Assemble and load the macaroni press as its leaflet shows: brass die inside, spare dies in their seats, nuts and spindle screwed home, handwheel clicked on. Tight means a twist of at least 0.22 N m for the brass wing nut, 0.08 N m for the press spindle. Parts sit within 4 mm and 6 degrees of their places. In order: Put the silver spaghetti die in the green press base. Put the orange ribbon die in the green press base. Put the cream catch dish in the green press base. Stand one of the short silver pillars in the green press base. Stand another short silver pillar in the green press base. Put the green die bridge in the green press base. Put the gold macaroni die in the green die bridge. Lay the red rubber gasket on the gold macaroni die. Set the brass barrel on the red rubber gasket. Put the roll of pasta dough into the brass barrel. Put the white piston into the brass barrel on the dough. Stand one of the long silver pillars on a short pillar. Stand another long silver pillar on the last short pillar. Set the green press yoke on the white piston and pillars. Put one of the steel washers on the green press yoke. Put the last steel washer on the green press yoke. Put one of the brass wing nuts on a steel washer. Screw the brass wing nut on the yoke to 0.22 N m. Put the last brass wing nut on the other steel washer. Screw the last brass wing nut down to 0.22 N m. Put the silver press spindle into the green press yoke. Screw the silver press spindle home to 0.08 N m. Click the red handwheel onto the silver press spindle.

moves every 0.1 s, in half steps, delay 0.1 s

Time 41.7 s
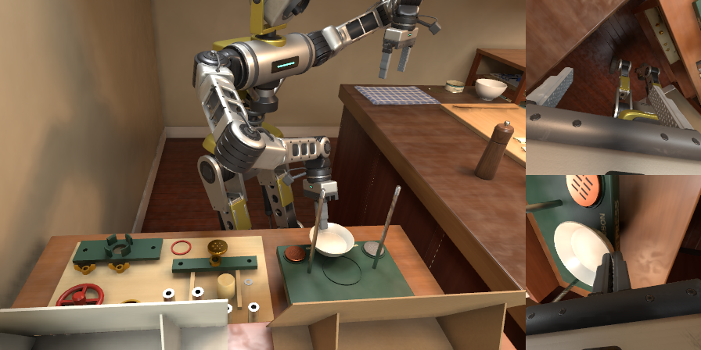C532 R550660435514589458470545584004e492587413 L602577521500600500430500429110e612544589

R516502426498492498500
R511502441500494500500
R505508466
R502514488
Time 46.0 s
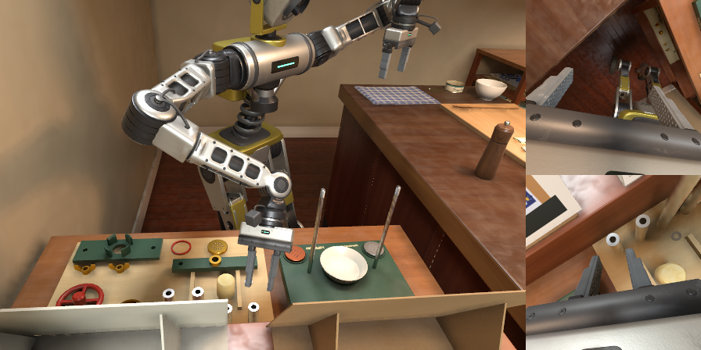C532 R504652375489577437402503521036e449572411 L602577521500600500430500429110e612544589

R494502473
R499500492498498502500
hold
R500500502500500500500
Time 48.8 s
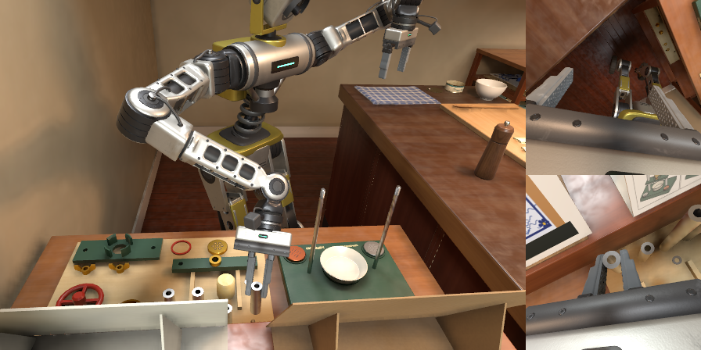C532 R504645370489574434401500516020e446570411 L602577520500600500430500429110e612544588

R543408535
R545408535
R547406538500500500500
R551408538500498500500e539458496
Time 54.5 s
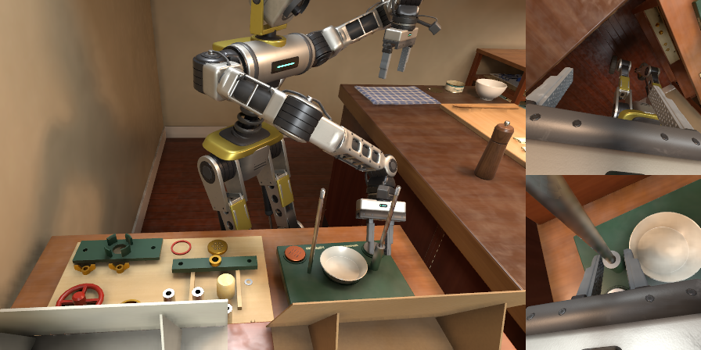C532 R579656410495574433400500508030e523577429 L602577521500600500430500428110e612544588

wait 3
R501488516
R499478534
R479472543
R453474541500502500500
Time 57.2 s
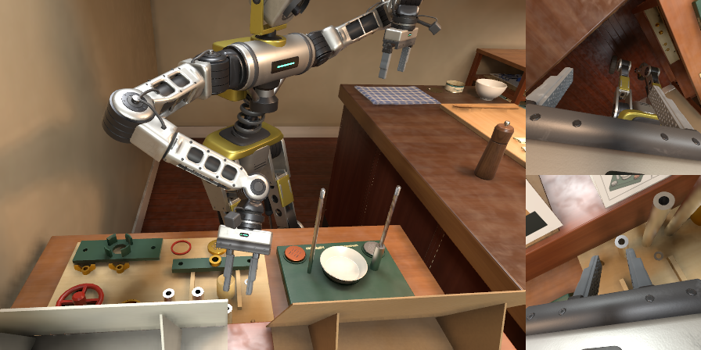C532 R492652373489574434401500516036e437574416 L602577521500600500430500428110e612544589

R485504477
R497500493
hold
hold
R502516500
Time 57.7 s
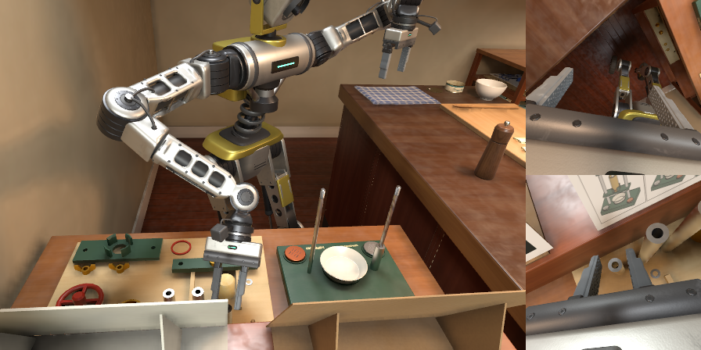C532 R488652367489574434401500516036e434574417 L602577521500600500430500428110e612544589

R502532500500502500500
R500538500
R500534500
R500524500
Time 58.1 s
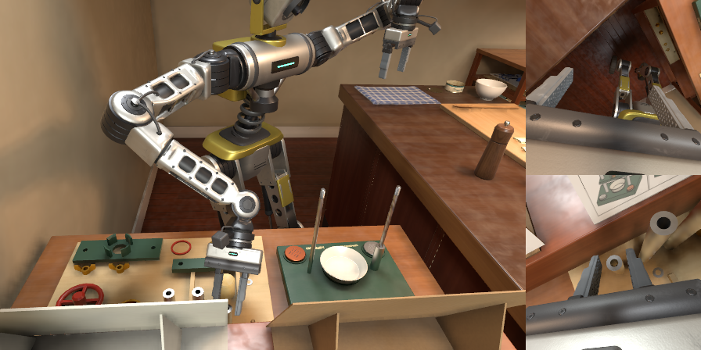C532 R489659367489574434401500517036e438575415 L602577520500600500430500428110e612544588

R500514502
hold
hold
R500500500500500500479
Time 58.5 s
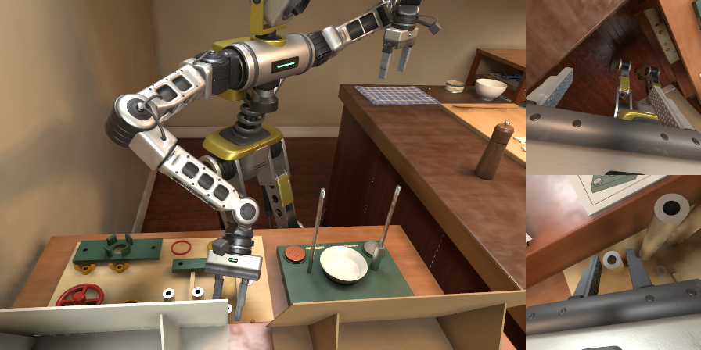C532 R489661367489574434401500517036e439576415 L602577521500600500430500429110e612544588

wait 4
R500500500500500500494
hold
hold
R500480500
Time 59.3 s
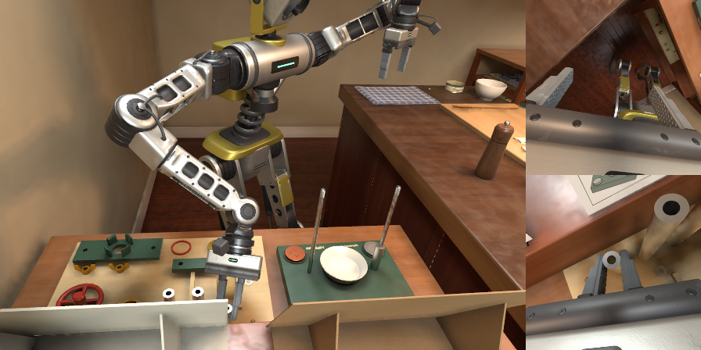C532 R489661367489574434401500517020e439576415 L602577521500600500430500428110e612544588

R500458500
R502442502
R505434505
R522428518
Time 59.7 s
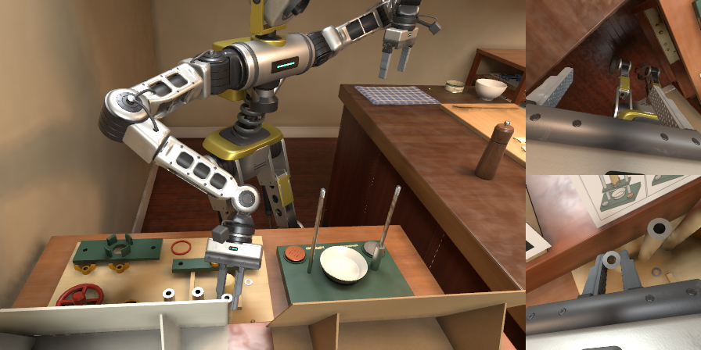C532 R489652367489574434401500517020e435574416 L602577521500600500430500428110e612544588

R542424531500498500500
R551420538
R554418541500498502500e526478488
R555418539500498502500e531472485
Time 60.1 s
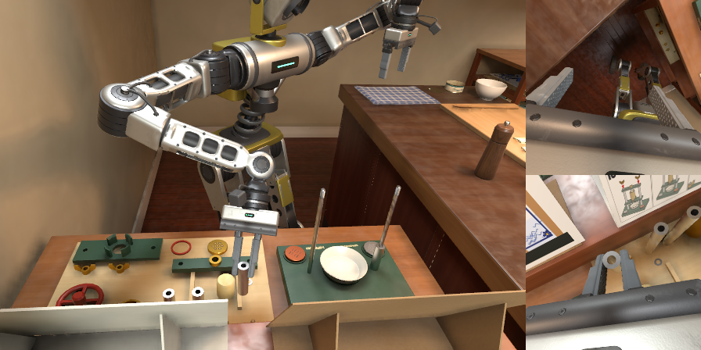C532 R498635374490574434401500516020e434571417 L602577521500600500430500428110e612544588

R555418539500498500500e537470483
R553418537
R555416535500498500500
R555418535
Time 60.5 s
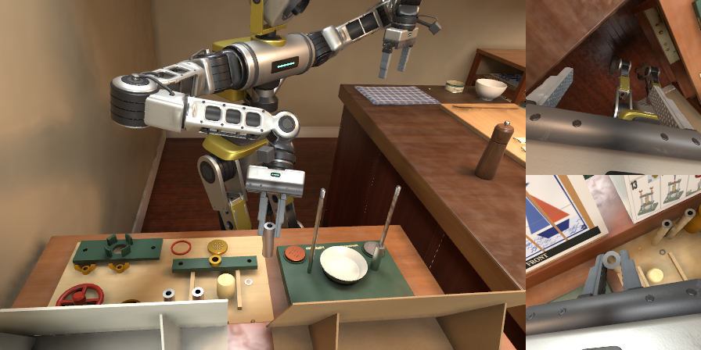C532 R510616382491574434401500514020e442565413 L602577521500600500430500428110e612544588

R555418537500498500500
R557418539500498500500
R558422541500498500500
R563434550500496500500e570442503
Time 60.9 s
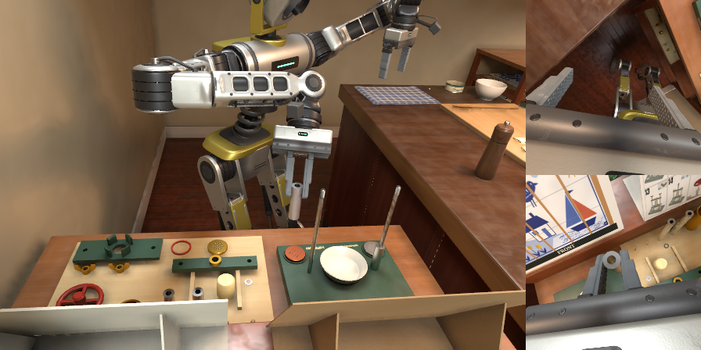C532 R522598391492574434401500512020e455557410 L602577520500600500430500428110e612544588

R564448557500496500500e571426513
R554472553500496500500e562432520
R542496545500496500500e548448520
R522512526e528474513
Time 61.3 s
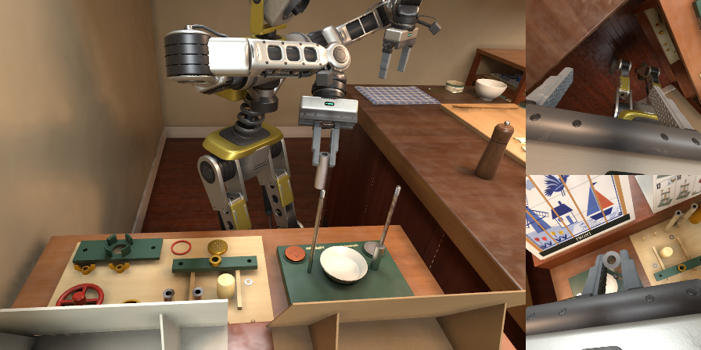C532 R535589402494574433400500509020e470543413 L602577521500600500430500428110e612544588

R507516509
R502512500
hold
R500500500
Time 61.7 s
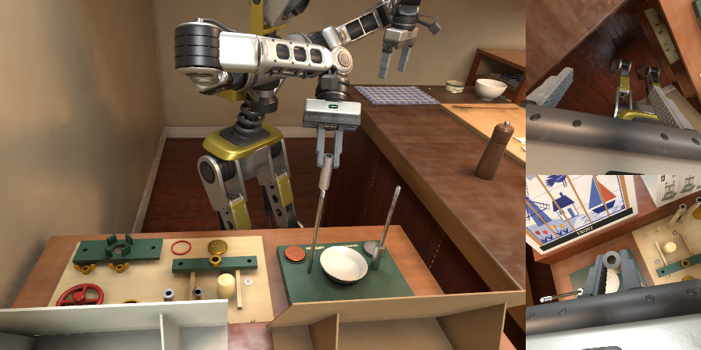C532 R537592405494574433400500509020e474540414 L602577520500600500430500429110e612544588

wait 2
R498504500
R498508500
R500512500
R500512500
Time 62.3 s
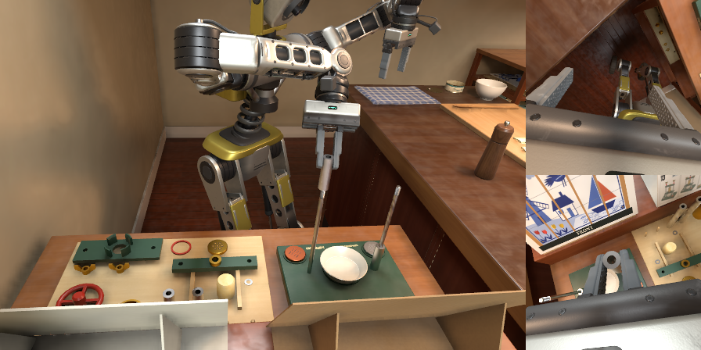C532 R537593405494574433400500509020e474541414 L602577521500600500430500429110e612544588

R500508500
hold
hold
hold
R500514500
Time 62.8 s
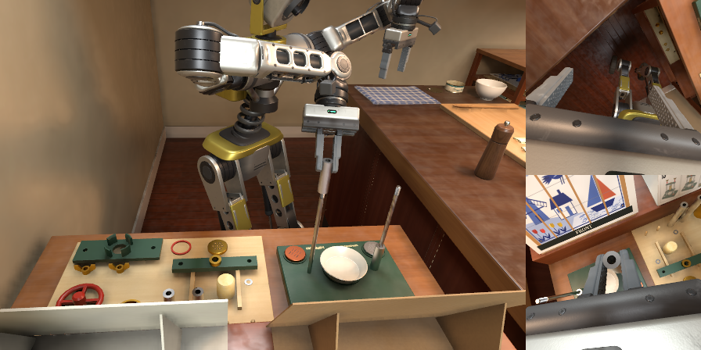C532 R537594404494574433400500509020e474542414 L602577521500600500430500428110e612544588

R500526500
R500528500
R500520500
R500510500
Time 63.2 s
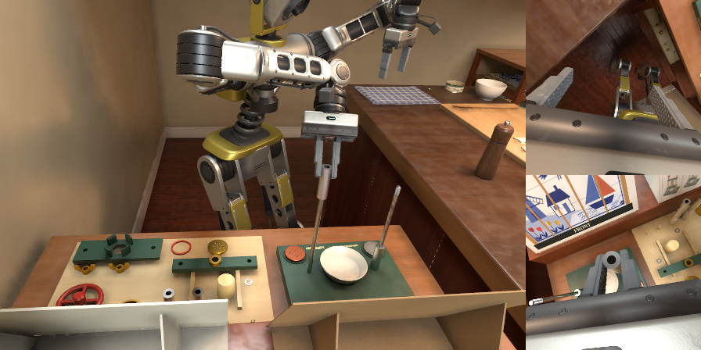C532 R536599404494574433400500509020e475544413 L602577520500600500430500428110e612544588

hold
hold
hold
R500522500
R500546500
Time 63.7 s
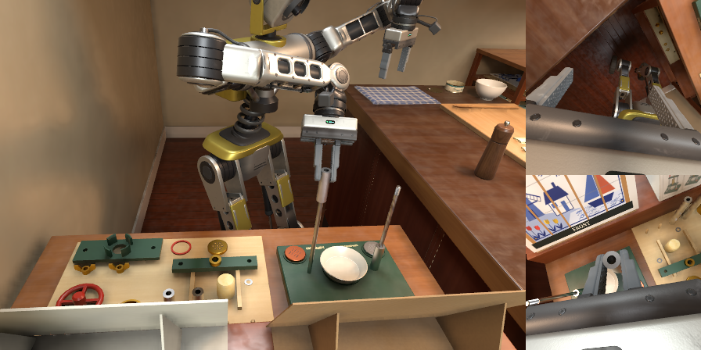C532 R537600404494574433400500509020e475544413 L602577521500600500430500428110e612544588

R500568500
R500582500
R500588500
R500590500
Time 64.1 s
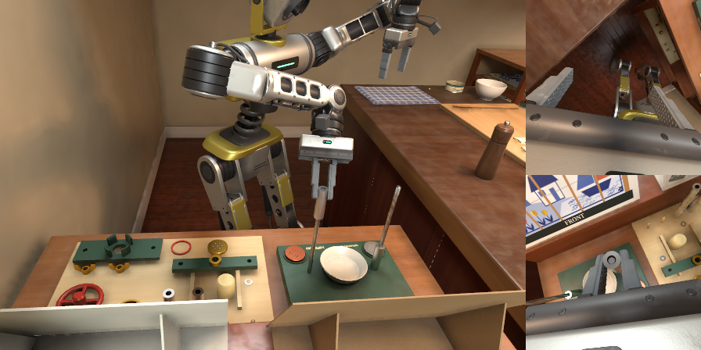C532 R537614404494574433400500509020e478550411 L602577521500600500430500428110e612544588

R500590500e529540496
R500590500e531540499
R500588500
R500588500
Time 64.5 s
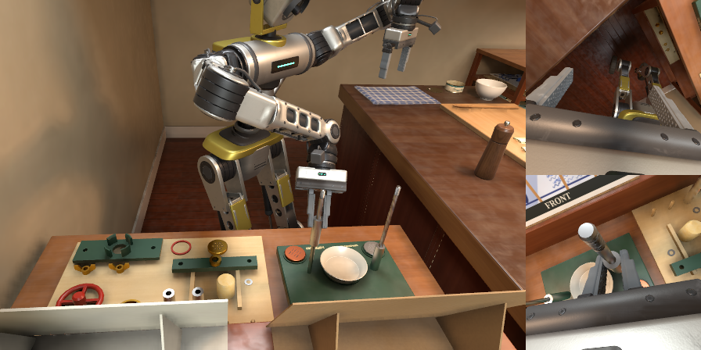C532 R537634404494574433400500509020e484560410 L602577521500600500430500429110e612544589

R500582500
R500570500
R500550500
R500530500
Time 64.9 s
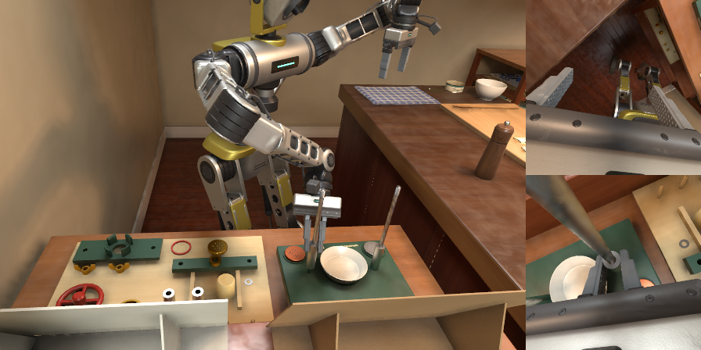C532 R537652404494574433400500509020e489570410 L602577521500600500430500428110e612544589

R500512502
hold
R500500500
hold
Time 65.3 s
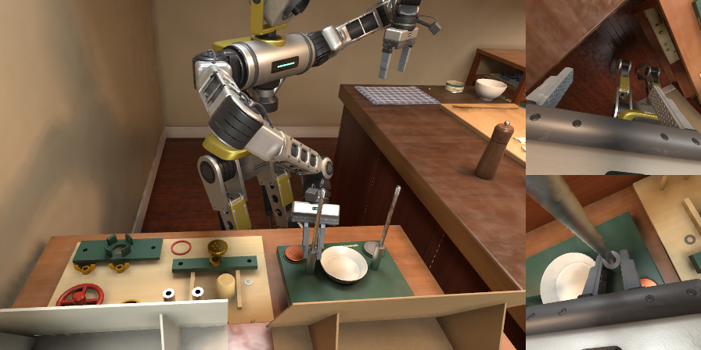C532 R537656405494574433400500509020e490572410 L602577521500600500430500428110e612544589

R500500500500500500510
R500500500500500500509
hold
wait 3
R501488516
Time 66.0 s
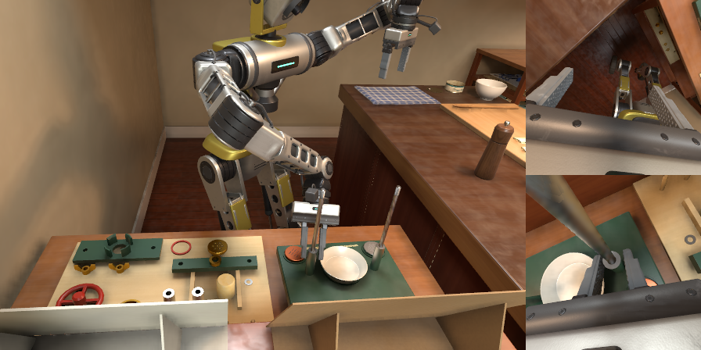C532 R537656404494574433400500509029e490572410 L602577521500600500430500428110e612544589

R499478534
R483472546504504499500
R458474550510510498500
R427478541519516497500
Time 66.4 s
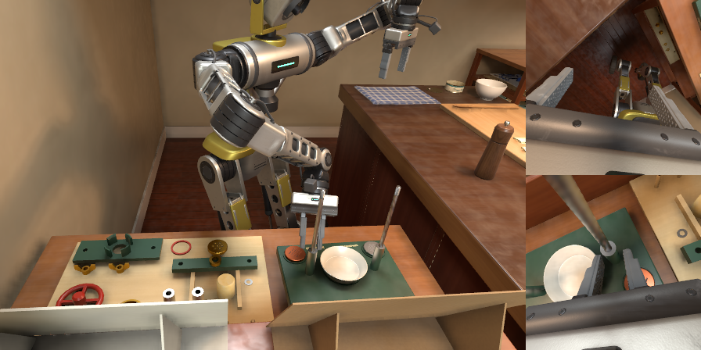C532 R535652411494575434400500510029e491571410 L602577521500600500430500428110e612544589

R406484532523520497500
R396488518523520497500
R394492506521516497500
R394494490517514497500e342510516 Le500500502
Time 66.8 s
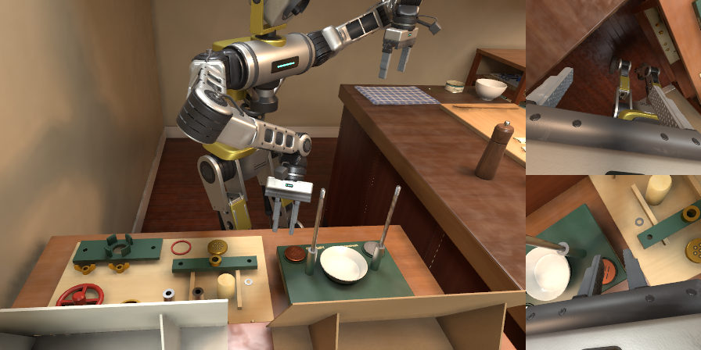C532 R517648418488585448403500523029e472568408 L602577521500600500430500429110e612544589

R396496478515512496500e330524536
R395500470513512496500
R398500468513512496505
R397502472513512496500
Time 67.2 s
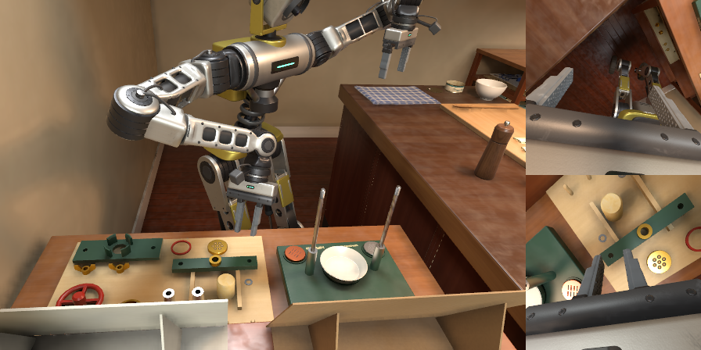C532 R494647414487591460405501532029e437571416 L602577520500600500430500429110e612544589

R396506478513512496517
R395508486513512496500
R394510494513514494516
R394514502513514494500
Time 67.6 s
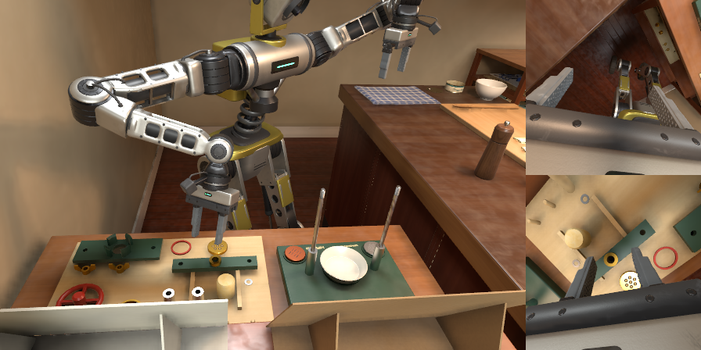C532 R471648410488595470408501540051e410576439 L602577521500600500430500428110e612544589

R395516510513512494514e453504610
R396520516511512496500e464498604
R398522520511512494500e475490593
R399522527513512492500e485488583
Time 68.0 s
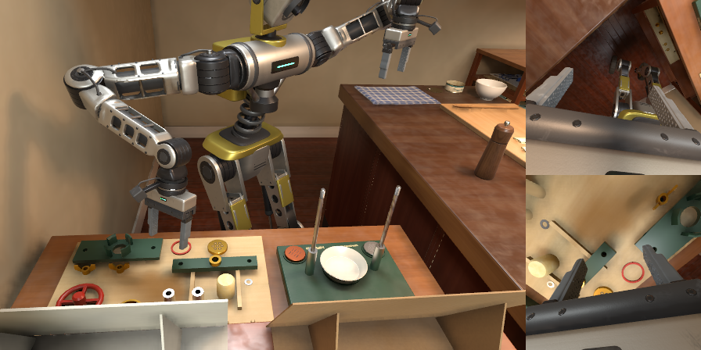C532 R448652411490598480413501549081e398576464 L602577521500600500430500429110e612544589

R402524531516516490500
R408526534518516489500e495464544 Le500500502
R414524533516516490500e499444518
R431518528511512494500e501446504
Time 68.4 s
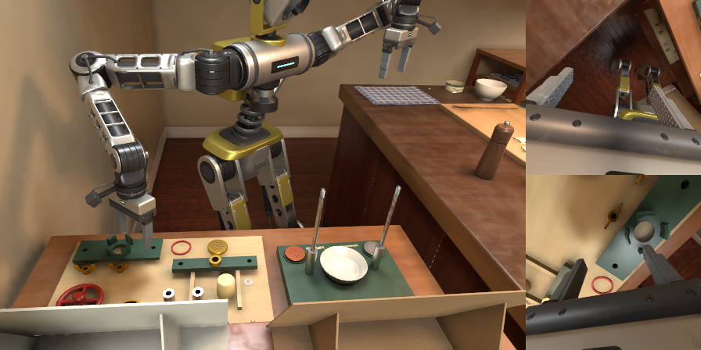C532 R426657418496600493419501558081e396571478 L602577521500600500430500428110e612544589

R453514519507508495500e502462498
R476508510e503484494
hold
hold
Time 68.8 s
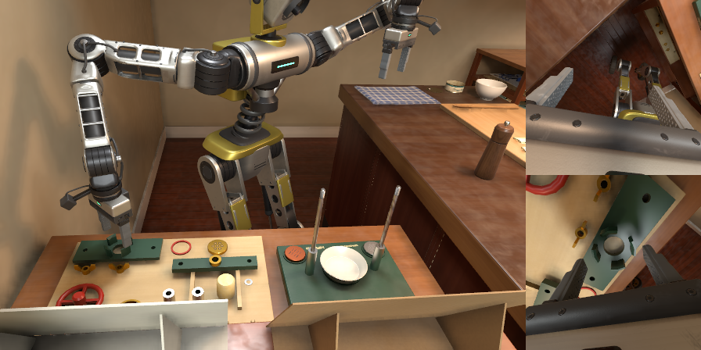C532 R415660423500600499423501564081e396563479 L602577521500600500430500428110e612544589

hold
R500516500
R500532500
R500538498
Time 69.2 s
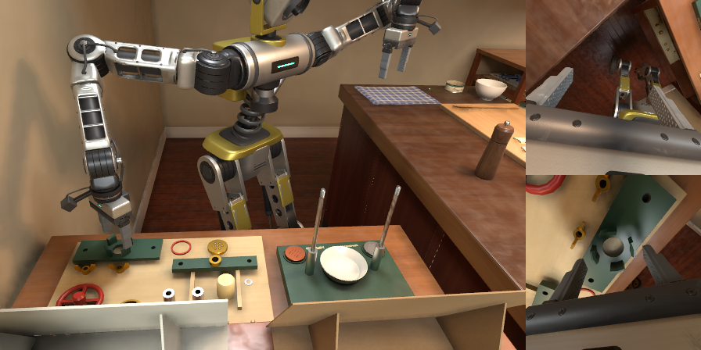C532 R415663423500600499423501564081e396563478 L602577521500600500430500428110e612544589

R500536500
R500524500
R500512500
R500506500
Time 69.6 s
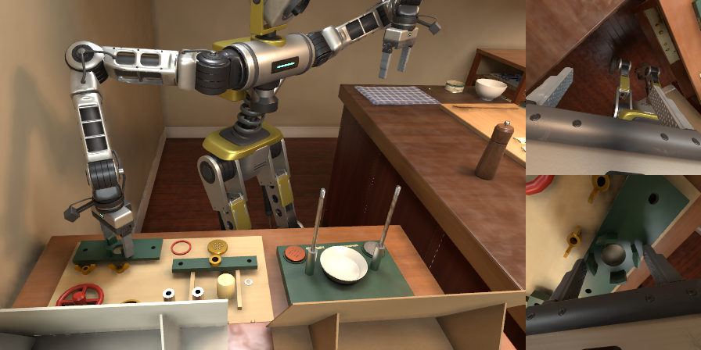C532 R415669423500600499423501564081e396566474 L602577521500600500430500429110e612544589

hold
hold
R500498500502500500481
hold
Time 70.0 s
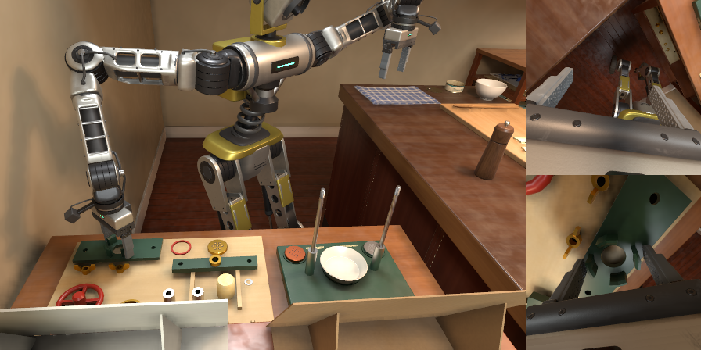C532 R415669423500600499423501564079e397566474 L602577521500600500430500428110e612544589

R500500500500500500500
hold
R500500500500500500492
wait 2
R500480500e498494516
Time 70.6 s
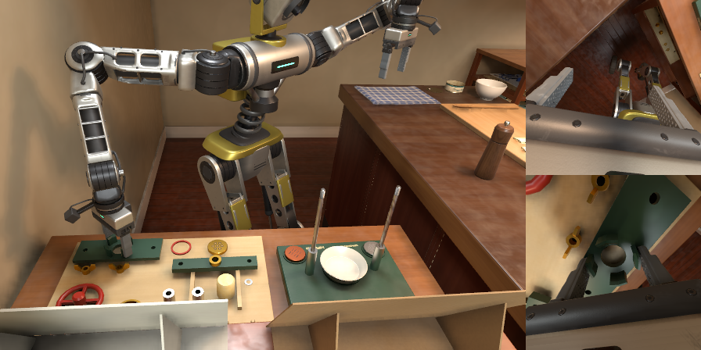C532 R415669423500600499423501564069e397566473 L602577521500600500430500428110e612544589

R506460499e499488520
R532448491e501482506
R559444483e504486488
R578444478e504492476
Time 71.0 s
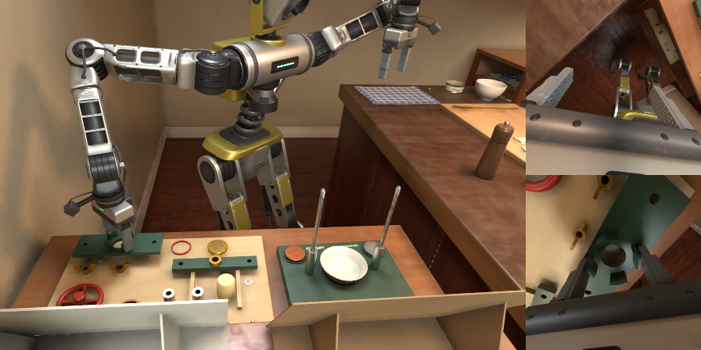C532 R418663422500600500423500564069e396564476 L602577521500600500430500428110e612544589

R587446477e506498464
R589444475e506502459
R589444475e509510453
R589442475
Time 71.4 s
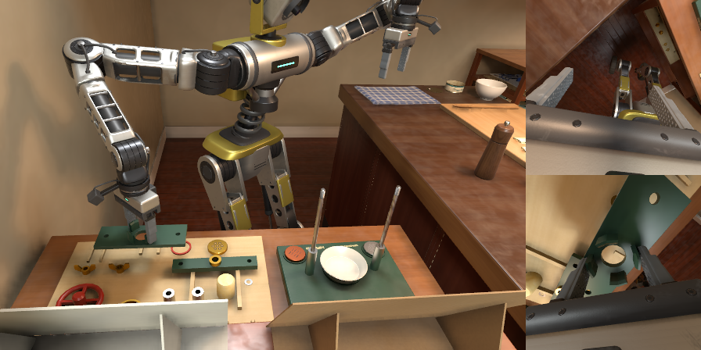C532 R436650417500600500423500564069e398563469 L602577520500600500430500429110e612544589

R587442475500498500500
R587440477
R587440477
R585438477
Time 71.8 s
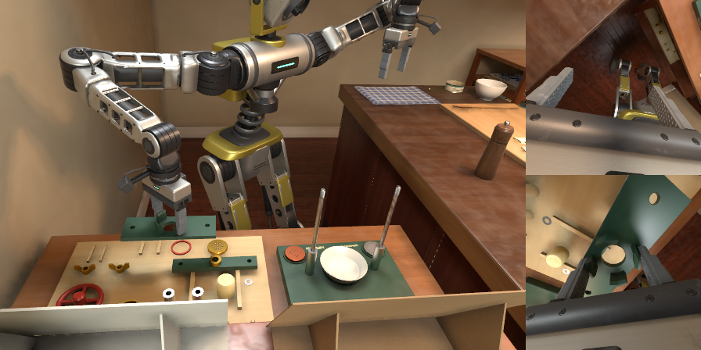C532 R455638411499600500422500563069e401565455 L602577520500600500430500428110e612544588

R583436476
R580434478
R580432478
R580430480500498498500
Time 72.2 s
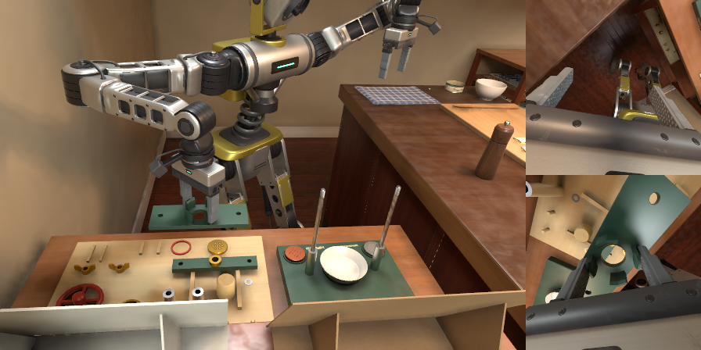C532 R473624406499600500422500563069e410568439 L602577520500600500430500429110e612544588

R580430482
R581432484
R583436487e583496438
R587440489e586486445 Le500498502
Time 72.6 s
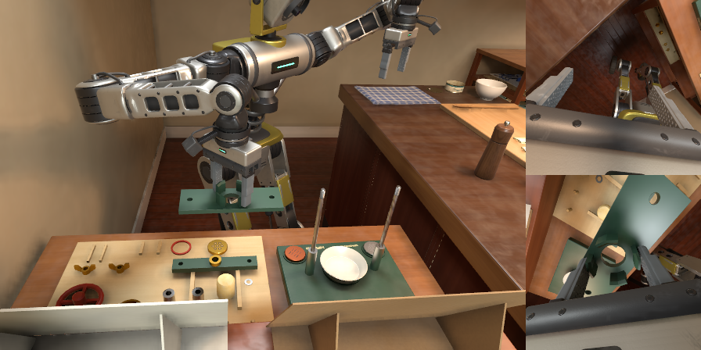C532 R493607402500600500422500563069e429570420 L602577520500600500430500429110e612544589

R592444494
R595448501
R598456505e594472468
R600468509500498500500e592462478
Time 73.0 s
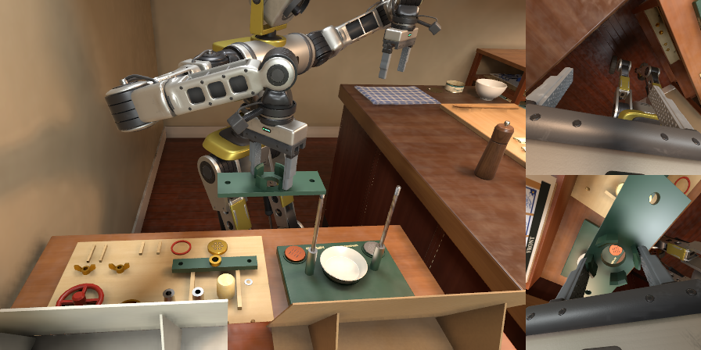C532 R511597401500600500422500563069e445567412 L602577520500600500430500428110e612544589

R601478512e591462486
R603492516e590474492
R604506520e589482498
R602518522e591496502
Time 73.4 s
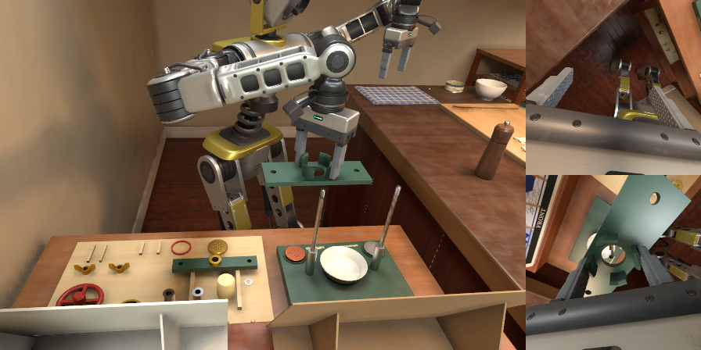C532 R534592403499600500422499562069e465560408 L602577520500600500430500429110e612544589

R596524523e584502507
R578526520
R556522515498498498500
R529520509
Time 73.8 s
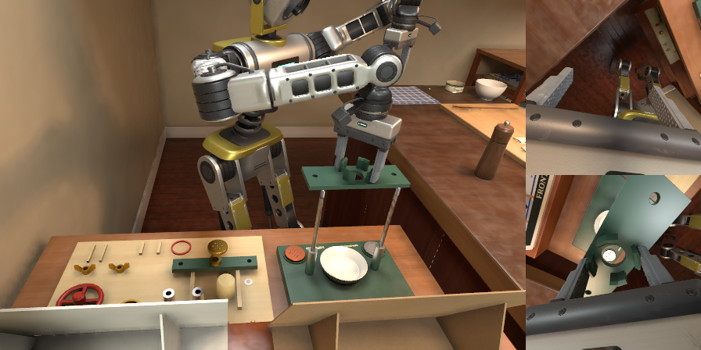C532 R554597408499600500421499562069e484559410 L602577520500600500430500428110e612544589

R510518504
R500512500
hold
hold
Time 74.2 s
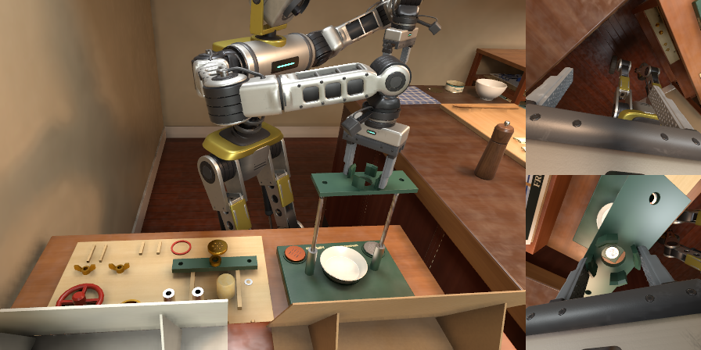C532 R558601409500600500421500561069e487561410 L602577520500600500430500429110e612544589

R500496502
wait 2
R500502500
R500506502
R498510502
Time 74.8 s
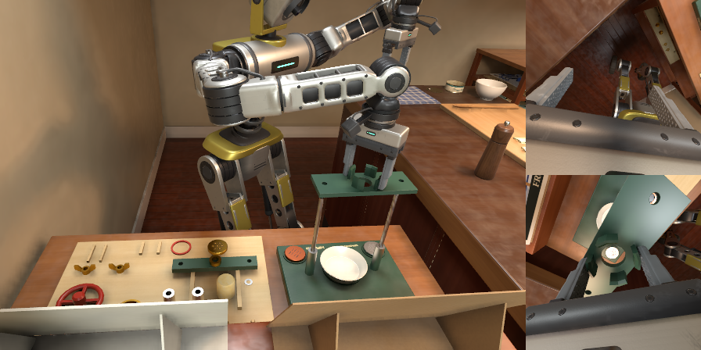C532 R558602409500600500421500561069e487561410 L602577520500600500430500428110e612544589

R498510500
R500506500
hold
hold
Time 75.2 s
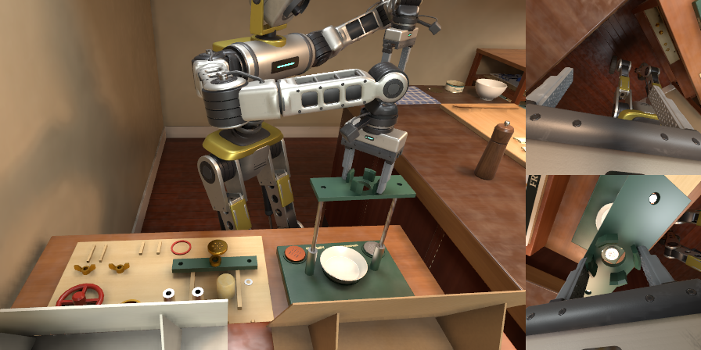C532 R558604409500600500421500561069e487562410 L602577520500600500430500428110e612544589

hold
R500512500
R500524500
R498526500
R498516500
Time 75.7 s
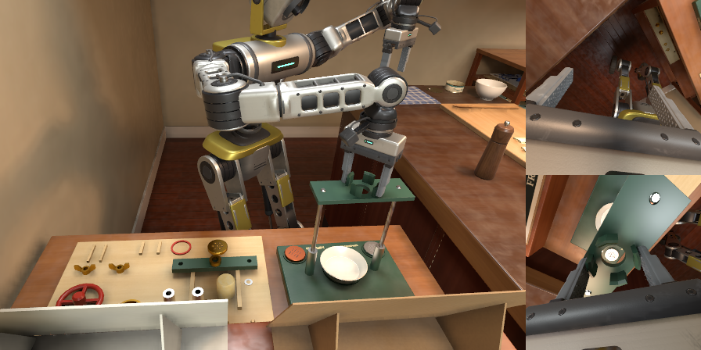C532 R558607409500600500421500561069e487564410 L602577520500600500430500428110e612544589

R500508500
hold
hold
hold
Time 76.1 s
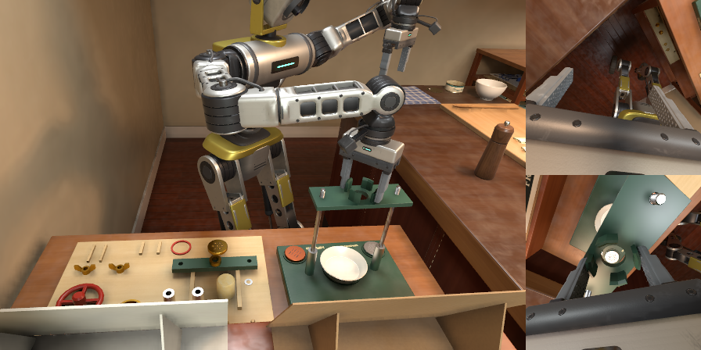C532 R558610409500600500421500561069e486565409 L602577520500600500430500428110e612544589

R500512502
R500532502
R498552500
R500566498
